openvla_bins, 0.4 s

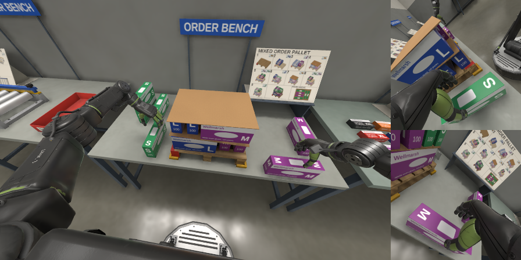R 474 119 580, 2 68 73, 13 -73 68, 68, tips 15 5 125, 21 88 125, 4 88 125, -13 89 122, -28 91 108. L -238 -28 716, 0 68 73, -99 -12 11, 68, tips 15 -5 125, 21 -88 125, 4 -88 125, -13 -89 122, -28 -90 109. Base. Camera 657, 0 -68 -73

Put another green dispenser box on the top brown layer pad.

128 128 128 128 128 128 181 128 128 128 128 128 128 128 128 128 128 128 128 128 128 128 127 135 135 128 127 127 179 128 128 128 128 128 128 128 128 128 128 128 128 128 128 128 128 128 128
